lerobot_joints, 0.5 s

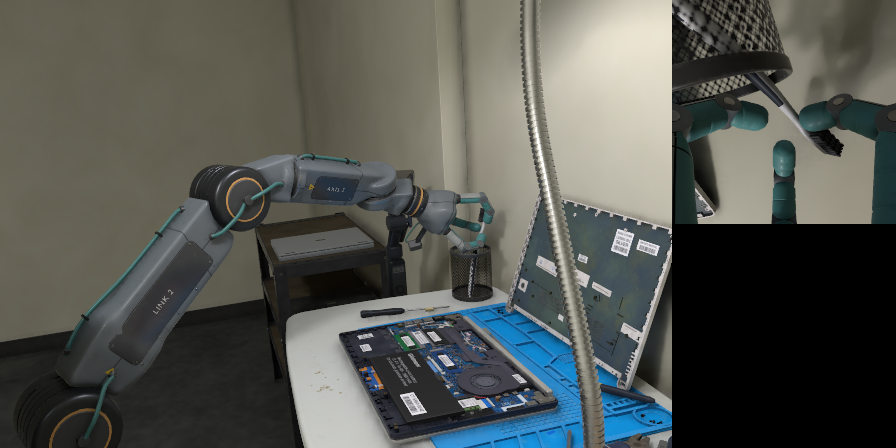R joints 18 43 61 -66 35 19, 793 -347 127, 61 -64 -47, 71 18 68, 26, tips 0 -21 133, 18 11 133, -18 11 133. Torso joints 180. Camera -351 -744 442, 81 54 -23, 53 -84 -9
{"j1.pos": 17.9, "j2.pos": 43.3, "j3.pos": 60.6, "j4.pos": -66.2, "j5.pos": 34.5, "j6.pos": 19.0, "grip.pos": 18, "thumb_x.pos": 0.0, "thumb_y.pos": -21.3, "thumb_z.pos": 132.8, "index_x.pos": 18.1, "index_y.pos": 10.7, "index_z.pos": 132.6, "middle_x.pos": -18.0, "middle_y.pos": 10.6, "middle_z.pos": 132.5, "t1.pos": 180.3}

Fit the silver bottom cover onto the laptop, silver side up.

{"j1.pos": 17.4, "j2.pos": 39.1, "j3.pos": 63.7, "j4.pos": -65.3, "j5.pos": 35.7, "j6.pos": 17.5, "grip.pos": 18, "thumb_x.pos": 0.0, "thumb_y.pos": -21.2, "thumb_z.pos": 133.3, "index_x.pos": 18.5, "index_y.pos": 10.7, "index_z.pos": 132.3, "middle_x.pos": -19.0, "middle_y.pos": 11.0, "middle_z.pos": 132.9, "t1.pos": 180.3}
